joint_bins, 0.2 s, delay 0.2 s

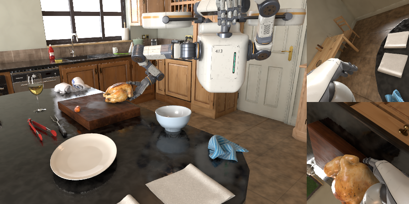R joints 97 98 122 108 -44 -112 17, -92 -553 128, 53 -82 20, -3 -25 -97, 94, tips 2 14 126, 24 133 108, 4 114 124, -14 108 120, -31 112 97. L joints 141 -6 -90 50 102 -98 57, 432 -83 507, 0 0 -100, -100 0 0, 96, tips 15 12 123, 21 -106 124, 4 -106 125, -13 -107 122, -28 -104 102. Torso joints 676. Camera 1382 -249 511, -95 -9 -31, -9 100 -2

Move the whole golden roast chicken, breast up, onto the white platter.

124 127 130 130 128 126 129 204 128 129 128 128 128 128 128 128 128 128 129 128 128 128 128 129 126 128 124 129 127 126 255 128 128 128 128 128 128 128 128 128 128 128 128 128 128 128 129
